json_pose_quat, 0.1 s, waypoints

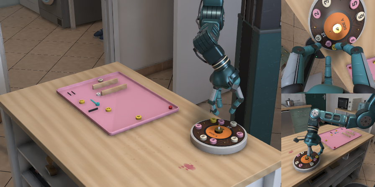R 172 402 89, 0 0 -100, 86 -51 0, 44, tips 0 -30 153, 26 15 152, -26 15 152. Base. Camera 684 1746 860, -15 -88 -45, -98 18 -2
{"arm": {"position": [0.172, 0.402, 0.089], "rotation": [0.002, 0.868, 0.496, -0.001], "gripper": 0.044, "thumb": [0.000, -0.030, 0.153], "index": [0.026, 0.015, 0.152], "middle": [-0.026, 0.015, 0.152]}, "base": [0.000, 0.000, 0.000]}

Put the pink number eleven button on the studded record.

{"arm": {"position": [0.175, 0.403, 0.067], "rotation": [0.000, 0.914, 0.405, -0.002], "index": [0.027, 0.015, 0.152]}, "base": [-0.001, 0.000, 0.000]}
